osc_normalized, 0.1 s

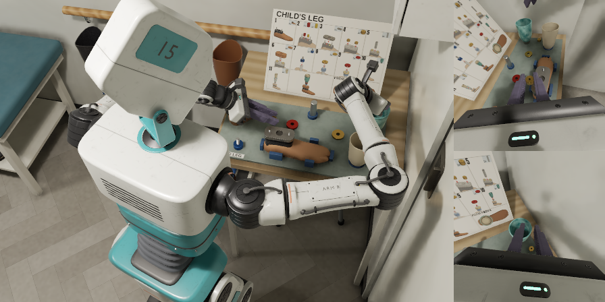R 644 -375 205, 67 -24 -70, -34 -94 -1, 26. L 486 -84 144, 46 -63 -62, -81 -58 -1, 22. Base. Camera -400 -527 1285, 49 35 -80, 51 -86 -7

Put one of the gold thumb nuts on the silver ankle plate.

[0.000, 0.000, 0.000, 0.000, 0.000, 0.000, 0.60, -0.034, -0.001, -0.009, 0.000, 0.000, 0.000, 0.75, 0.000, 0.000, 0.000]
